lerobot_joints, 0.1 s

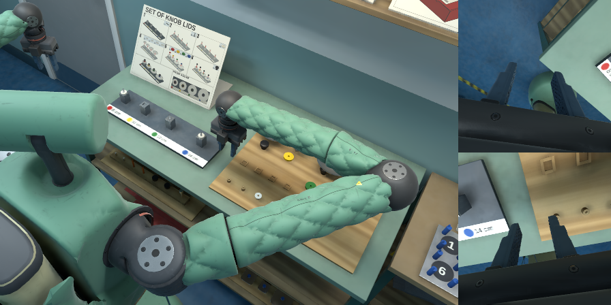R joints 103 42 -102 130 94 -81 87, 562 -82 118, 0 0 -100, 0 -100 0, 38. L joints 106 105 -93 123 93 -102 46, 450 663 184, 0 0 -100, 48 -88 0, 48. Torso joints 589. Base. Camera -149 -531 1124, 54 34 -77, 57 -82 4
{"right_j1.pos": 102.7, "right_j2.pos": 41.8, "right_j3.pos": -102.5, "right_j4.pos": 129.9, "right_j5.pos": 94.3, "right_j6.pos": -80.6, "right_j7.pos": 86.9, "right_grip.pos": 34, "left_j1.pos": 106.1, "left_j2.pos": 105.3, "left_j3.pos": -93.4, "left_j4.pos": 122.7, "left_j5.pos": 92.9, "left_j6.pos": -102.2, "left_j7.pos": 46.4, "left_grip.pos": 44, "t1.pos": 589.2, "forward.pos": 0.0, "left.pos": 0.0, "turn_left.pos": 0.0}

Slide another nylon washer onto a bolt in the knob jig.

{"right_j1.pos": 103.5, "right_j2.pos": 48.8, "right_j3.pos": -103.8, "right_j4.pos": 133.3, "right_j5.pos": 93.7, "right_j6.pos": -81.3, "right_j7.pos": 83.4, "right_grip.pos": 34, "left_j1.pos": 106.0, "left_j2.pos": 105.3, "left_j3.pos": -93.5, "left_j4.pos": 122.7, "left_j5.pos": 92.8, "left_j6.pos": -102.2, "left_j7.pos": 46.4, "left_grip.pos": 44, "t1.pos": 589.8, "forward.pos": 0.0, "left.pos": 0.0, "turn_left.pos": 0.0}
